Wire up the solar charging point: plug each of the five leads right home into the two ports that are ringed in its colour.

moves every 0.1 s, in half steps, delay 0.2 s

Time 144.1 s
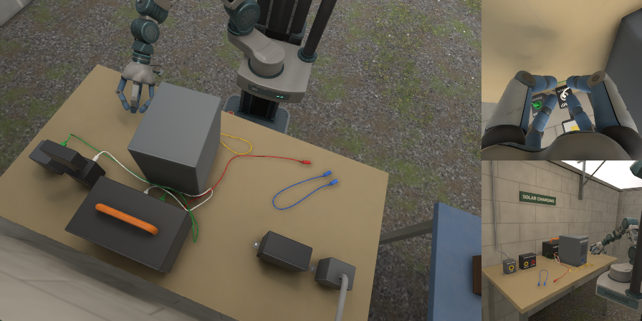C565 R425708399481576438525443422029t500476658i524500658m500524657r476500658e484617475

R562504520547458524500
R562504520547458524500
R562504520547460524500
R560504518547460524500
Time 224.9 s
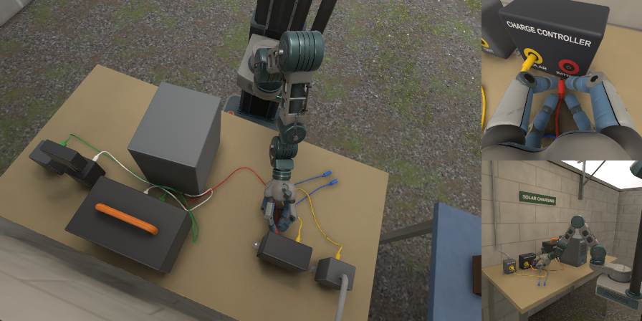C565 R550721295500558418429558541025t500478657i522500658m500522658r478500657e549620383

R500516500
R500516502
Rr498500501
Rt500504500i495500500m500498501r502500501
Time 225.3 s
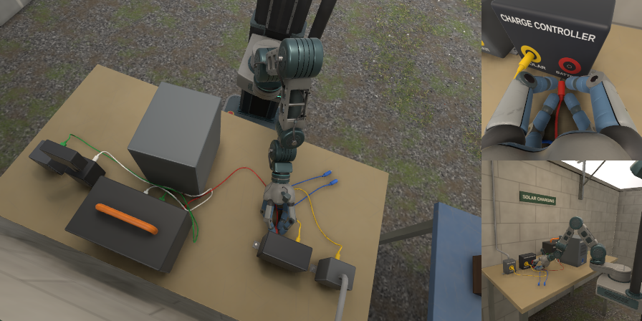C565 R551723294500557418429558540022t500478657i522500658m500519656r481500656e549622381

Rr501500502
Rt500504500i495500500m500499502r501500502
Rt500505501i495500500m500504502r495500502
Rt500504500i495500500m500505501
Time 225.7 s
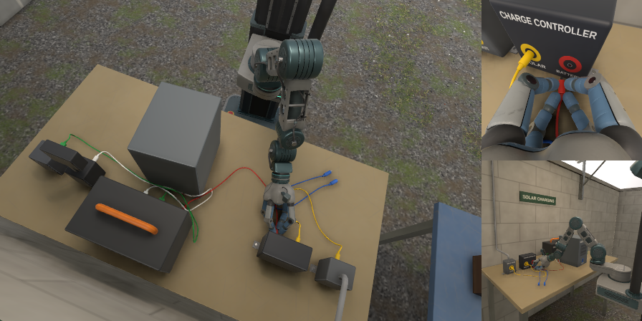C565 R551724294500557418429558540015t500482657i518500658m500515656r485500656e549622380

Rt500505500i495500500
Rt500506500i495500500
Rt500505500i495500500
Rt500506500i494500500r495500502
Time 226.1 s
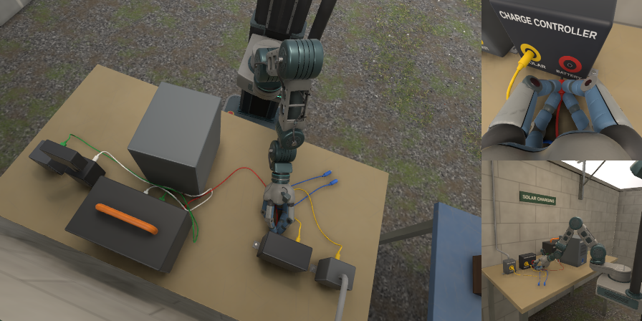C565 R551724294500557418429558540009t500488658i513500658m500516656r484500656e549622380

Rt500507499i494500499
Rt500507499i492500499
Rt500508498i491500498
Rt500507498i492500498m500504502r496500502
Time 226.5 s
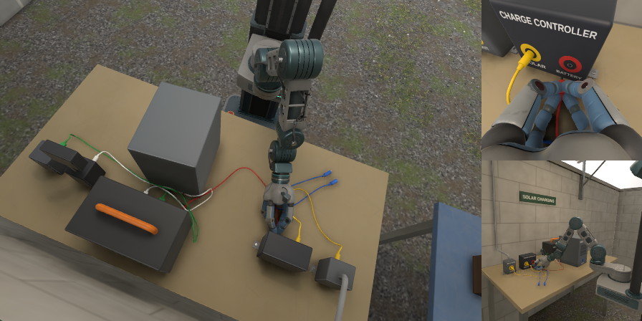C565 R551724294500557418429558540006t500491660i511500660m500516655r484500656e549622380

Rt500509496i489500494m500498500r502500500
Rt500512494i484500491m500493498r507500498
Rt500514492i481500489m500490496r510500496
Rt500514492
R499504502t500511494i486500492m500496498r505500498
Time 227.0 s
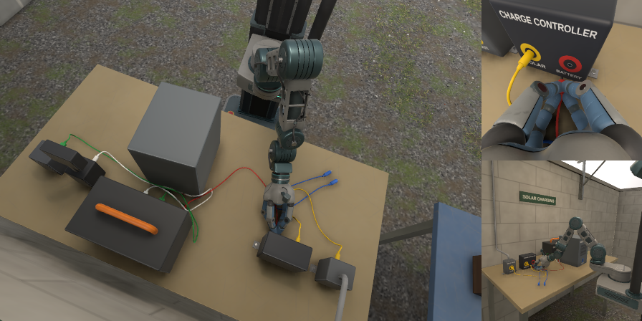C565 R551724294500557418429558540003t500492660i510500660m500514656r486500656e549622380

R499498504r504500498
R500492508
R500484510i486500493
R500478510m500495498r505500498
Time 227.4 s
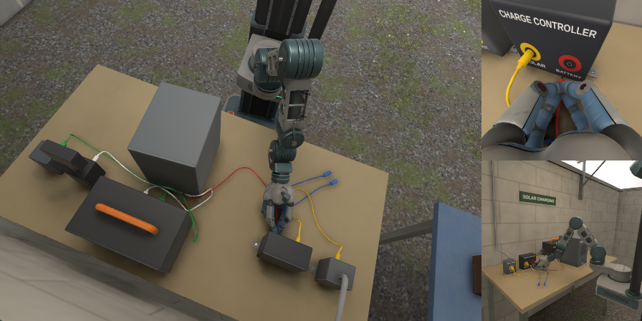C565 R551723295500557418429558541004t500492660i510500660m500515656r485500656e549622381

R500472508t500512494i484500492m500494497r507500497
R499466504i483500491m500492497r508500497
R500462502t500513493i481500490m500491496r509500496
R498468500r509500495
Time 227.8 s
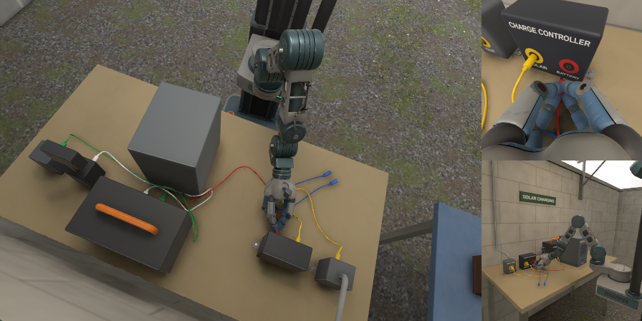C565 R551717297500557418429558541004t500492660i510500660m500514656r486500656e548618386

Rt500514492
R500498500
Rt500514493
hold
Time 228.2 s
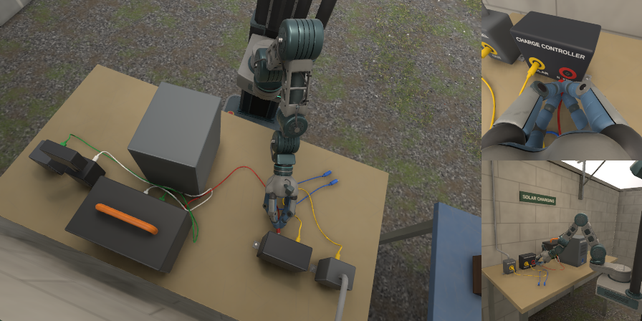C565 R550713297500558418429558541003t500492660i510500660m500514656r486500656e548615390

hold
R493498514498506507500i481500489
R488496526498512517500m500491495
R500488525497518523500
R512482514496524528500
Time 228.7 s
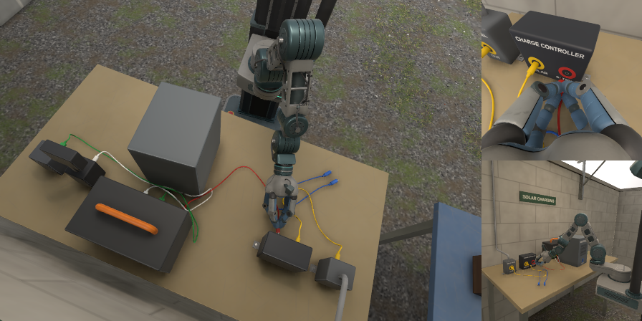C565 R549713299495557418428556542003t500492660i510500660m500514656r486500656e551615391

R520486497497528530500
R522496482497530532500
R520506479498530525500
R516512482496526519500
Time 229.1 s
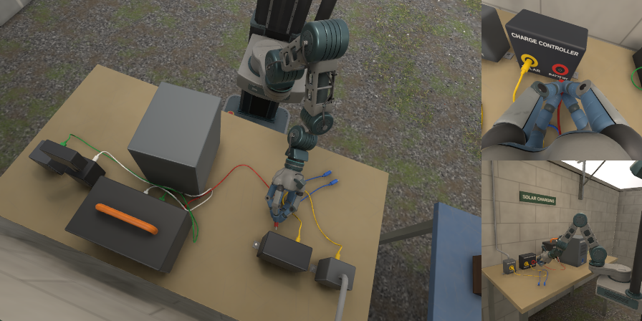C565 R551710300471552420427542554003t500492660i510500660m500514656r486500656e572619388

R509512487495520512500
R506510492495514505500
R503506497497508503500t500511494i485500492m500495498r506500498
R502502500t500509495i488500494m500498499r502500499
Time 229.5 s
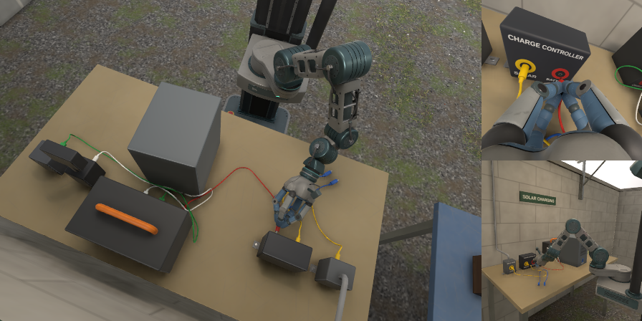C565 R553713297452546425432535565003t500492660i510500660m500514656r486500656e584628383

hold
Rt500510495i486500493m500496498r504500498
Rt500512494i484500492m500494497r507500497
R499500496502500500500i483500491m500493497r508500497
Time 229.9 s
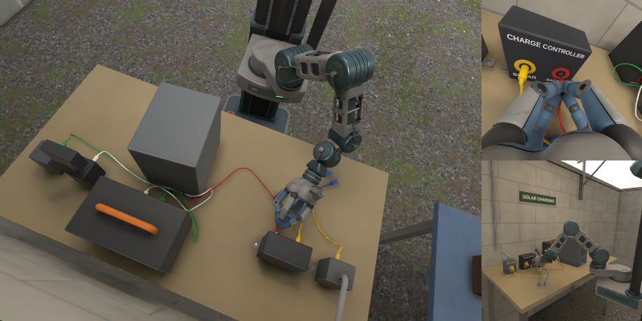C565 R553713297450545426433535566004t500492660i510500660m500515656r485500656e585629382

R496498493t500513493i482500490m500492496r509500496
R496498493502500500500t500514492i481500489m500491495r510500495
R496500493
R498500492502500500500
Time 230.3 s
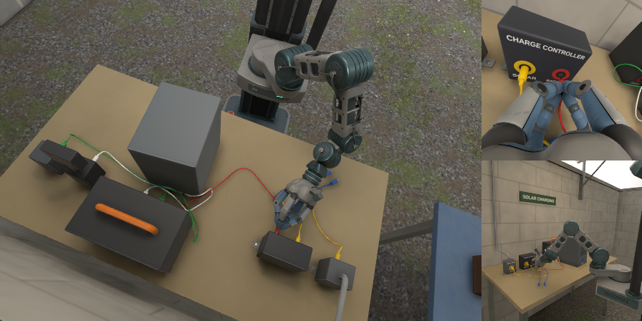C565 R553713296450546426434534566003t500492660i510500660m500514656r486500656e584628382

R497500495
R497498495
R497498495t500513493i482500490m500493496r508500496
Rt500510495i485500493m500497499r504500498
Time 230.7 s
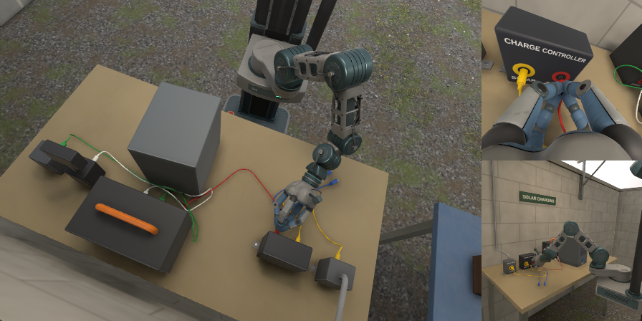C565 R552713294450547427434534567002t500492660i510500660m500513655r486500656e583629381

hold
hold
R496500493i485500492m500496498
R492500485498498500500r505500498
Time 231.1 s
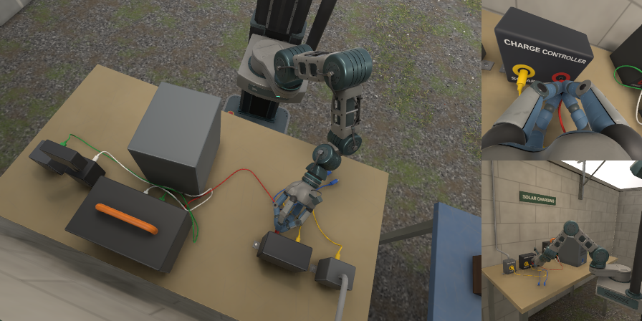C565 R552713294450547427434534567003t500492660i510500661m500514656r486500656e583629381

R492500483
R491500482
R489500480
R487500479
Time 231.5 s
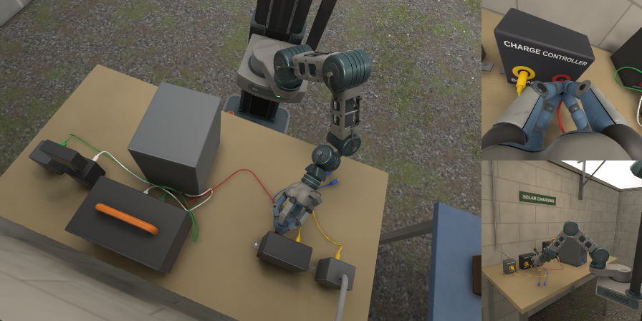C565 R552713293451547426433534566003t500492660i510500661m500514656r486500656e582629381

R487500481
R485500481
hold
hold
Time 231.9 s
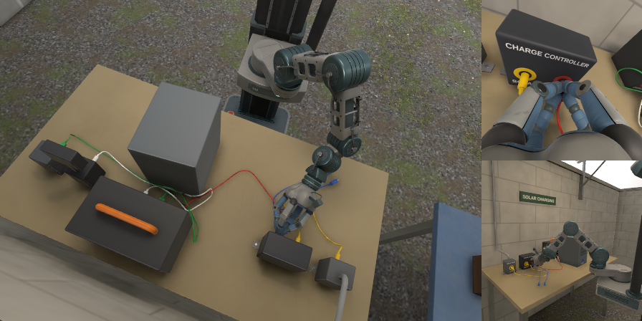C565 R552713292451547427433533566004t500492660i510500661m500514655r486500656e582629380

R487502489
hold
R487502489
R485502489t500509496i489500494m500498500r502500500
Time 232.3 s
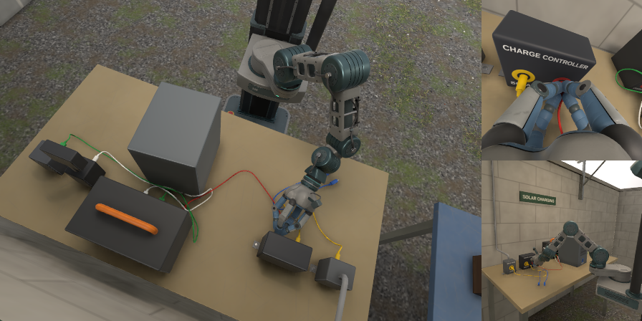C565 R552713291451547427433533566004t500492660i510500661m500514655r486500656e581629380

Rt500508496
Ri490500494
R485502487t500507496
hold
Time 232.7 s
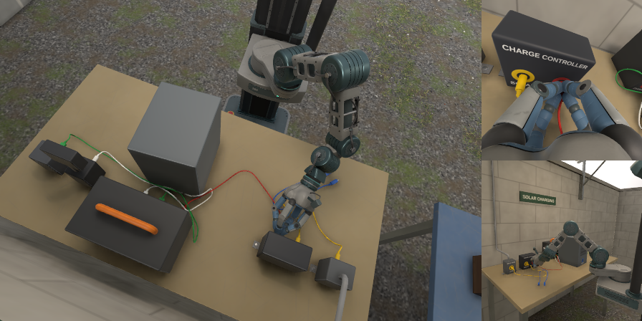C565 R551713291451547426433534566004t500492660i511500660m500514656r486500656e581629380

Rt500507496i490500495
Ri491500495
R487502489t500506496
R492502492t500501497i497500496m500500501r500500501
R497500495t500492498i506500498m500503501r497500501
Rt500486498i512500498m500506501r494500501
R495502495t500487499i512500499m500506501r494500501
R496502499t500492500i508500500m500505502r494500502
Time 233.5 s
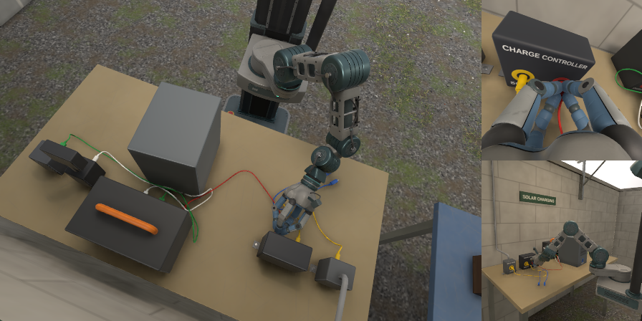C565 R552712291451547426433534566009t500488658i514500658m500516656r484500656e581629380

R498500500t500498500i503500500m500504501
R503494503m500502501r496500502
R507486504t500501500i499500500m500499500
R512476505m500499500
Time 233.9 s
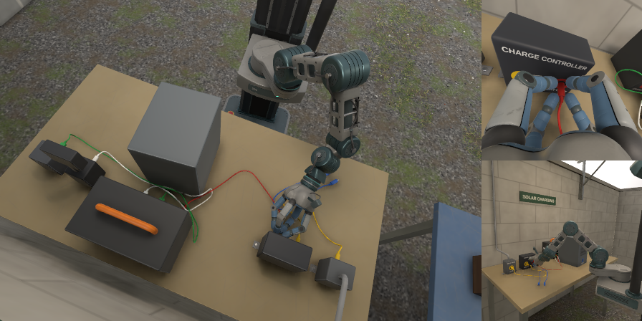C565 R551712291451546426433534566025t500477657i523500658m500521658r479500658e582629381

R514472509500498500500t500498501i502500500m500502500r498500500
R517478519503484497500t500497500r498500499e474464529
R517486527505466497500t500498500i502500500r499500499
R512492534507456494500
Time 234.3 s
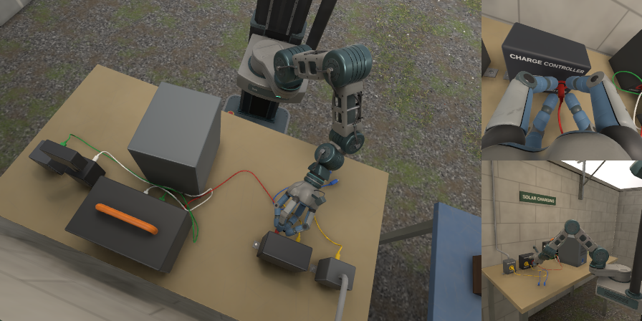C565 R554707293452546425432534565026t500477658i523500658m500522658r477500658e580624385

R521494536509450494500i499500500
R525496537509446494500
R524498537508446492500
R524500539510446491500
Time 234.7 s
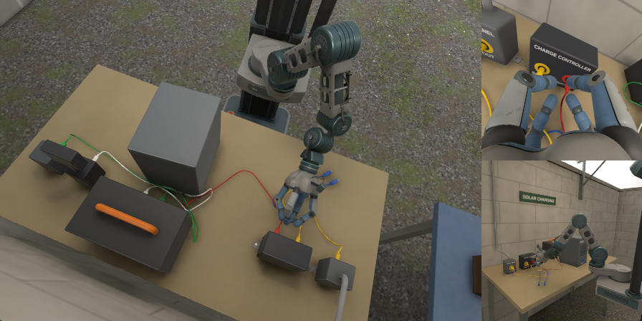C565 R560706300480552417415534541029t500476657i524500658m500524658r476500657e564614395

R526502539511446493500
R528502538509446494500
R530502540509446494500
R528502540509444494500
